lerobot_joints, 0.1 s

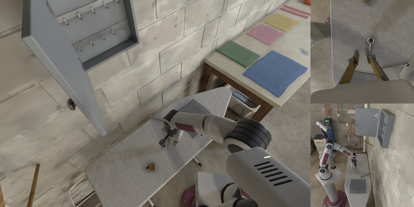R joints -53 19 114 0 47 74, 284 346 939, 0 1 -100, 36 93 1, 25. Camera -91 336 1892, 56 12 -82, 10 -99 -7
{"j1.pos": -52.6, "j2.pos": 18.6, "j3.pos": 114.3, "j4.pos": 0.1, "j5.pos": 46.8, "j6.pos": 73.5, "grip.pos": 17}

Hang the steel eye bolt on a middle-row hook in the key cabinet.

{"j1.pos": -52.5, "j2.pos": 19.1, "j3.pos": 114.1, "j4.pos": 0.3, "j5.pos": 46.8, "j6.pos": 72.6, "grip.pos": 17}
